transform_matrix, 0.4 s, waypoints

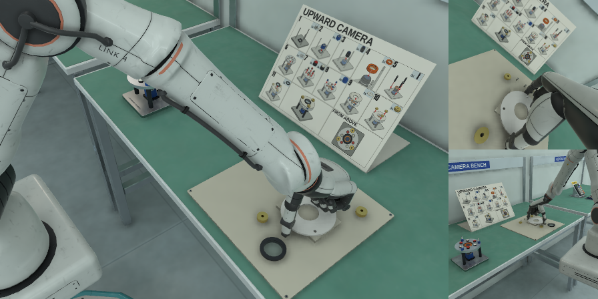R 609 -267 18, 1 0 -100, 100 3 1, 87, tips 21 -8 176, 21 139 178, 9 62 105, -14 57 94, -30 55 85. Camera 101 -565 720, 48 56 -68, 76 -65 0
matrix: -0.030 1.000 0.006 0.609 1.000 0.030 -0.003 -0.267 -0.004 0.006 -1.000 0.018; gripper: 0.087; thumb: 0.021 -0.008 0.176; index: 0.021 0.139 0.178; middle: 0.009 0.062 0.105; ring: -0.014 0.057 0.094; little: -0.030 0.055 0.085

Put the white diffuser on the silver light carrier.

matrix: -0.035 0.999 0.015 0.610 0.999 0.035 -0.004 -0.267 -0.004 0.014 -1.000 0.017; gripper: 0.069; thumb: 0.021 0.004 0.177; index: 0.021 0.132 0.179; middle: 0.009 0.062 0.104; ring: -0.014 0.057 0.092; little: -0.030 0.055 0.084
